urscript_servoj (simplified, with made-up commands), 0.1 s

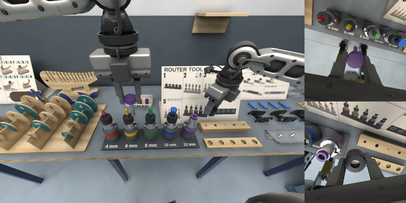R joints 96 76 -88 122 -85 95 -154, 354 -311 169, 0 0 -100, 34 -94 0, 41. L joints 115 15 -86 101 -64 95 -100, 345 -4 287, 0 0 -100, -14 -99 0, 33. Torso joints 434. Base. Camera 122 -18 464, 73 -16 -66, -21 -98 0
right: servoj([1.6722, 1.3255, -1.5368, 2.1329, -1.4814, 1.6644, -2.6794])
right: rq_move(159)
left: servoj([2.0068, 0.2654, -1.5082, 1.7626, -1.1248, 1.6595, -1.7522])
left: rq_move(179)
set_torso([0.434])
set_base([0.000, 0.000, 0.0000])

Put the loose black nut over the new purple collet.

right: servoj([1.6982, 1.2604, -1.5349, 2.1626, -1.4524, 1.6745, -2.7294])
right: rq_move(182)
left: servoj([2.0084, 0.2658, -1.5066, 1.7615, -1.1230, 1.6612, -1.7529])
left: rq_move(202)
set_base([0.000, 0.000, -0.0004])
